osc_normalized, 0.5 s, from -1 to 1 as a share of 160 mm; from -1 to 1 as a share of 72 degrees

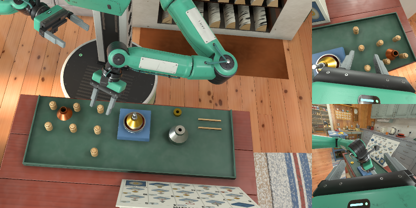R 409 38 317, 35 93 -7, 91 -32 25, 110. L 547 159 124, 57 -16 -81, -26 -97 0, 55. Base. Camera 1094 403 1233, -48 -5 -88, -22 97 7

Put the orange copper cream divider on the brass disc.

[-0.001, -0.002, 0.000, 0.000, 0.000, 0.000, -1.00, 0.044, -0.691, -0.234, 0.003, 0.007, -0.121, 0.37, 0.000, 0.000, 0.000]
